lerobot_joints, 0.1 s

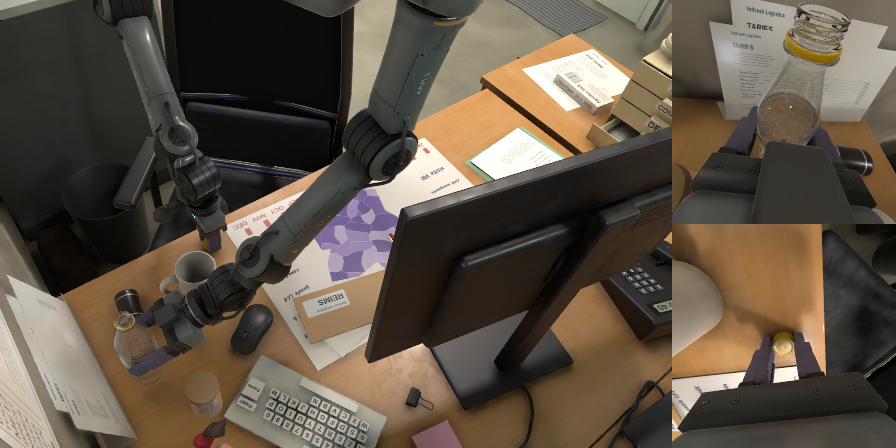R joints -5 25 -61 82 -13 -57 -83, 160 -111 747, 0 0 -100, -38 -92 0, 30. L joints 1 -3 -28 50 -3 13 -5, 464 -25 827, 78 -48 -41, -53 -85 0, 66. Torso joints 651. Base. Camera 676 448 1765, -55 -27 -79, -52 85 7
{"right_j1.pos": -5.3, "right_j2.pos": 24.9, "right_j3.pos": -61.3, "right_j4.pos": 82.2, "right_j5.pos": -12.7, "right_j6.pos": -57.1, "right_j7.pos": -82.7, "right_grip.pos": 32, "left_j1.pos": 0.8, "left_j2.pos": -3.2, "left_j3.pos": -27.8, "left_j4.pos": 50.4, "left_j5.pos": -2.6, "left_j6.pos": 13.1, "left_j7.pos": -4.5, "left_grip.pos": 70, "t1.pos": 650.8, "forward.pos": 0.0, "left.pos": 0.0, "turn_left.pos": 0.0}

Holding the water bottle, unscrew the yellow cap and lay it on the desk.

{"right_j1.pos": -5.1, "right_j2.pos": 24.7, "right_j3.pos": -61.4, "right_j4.pos": 81.5, "right_j5.pos": -12.5, "right_j6.pos": -56.7, "right_j7.pos": -82.8, "right_grip.pos": 0, "left_j1.pos": 0.8, "left_j2.pos": -3.3, "left_j3.pos": -27.8, "left_j4.pos": 50.3, "left_j5.pos": -2.6, "left_j6.pos": 13.2, "left_j7.pos": -4.5, "left_grip.pos": 60, "t1.pos": 650.7, "forward.pos": -0.2, "left.pos": 0.2, "turn_left.pos": 0.0}
